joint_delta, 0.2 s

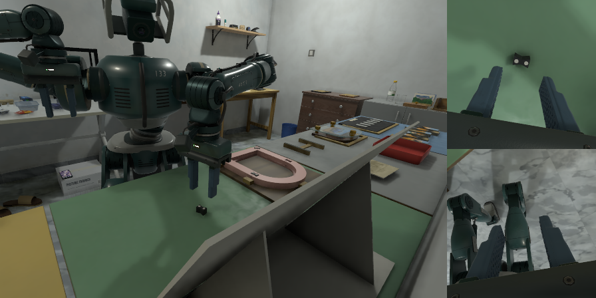R joints 131 62 -94 136 -53 98 -104, 260 -210 184, 0 0 -100, 0 -100 0, 41. L joints 107 21 -108 78 108 -82 -3, 531 97 66, 0 0 -100, -83 -56 0, 44. Torso joints 256. Base. Camera 964 -37 337, -86 36 -36, 36 93 6

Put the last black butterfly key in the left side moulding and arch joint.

R500500500500500500500500 L491494499494493508500500 B500500500
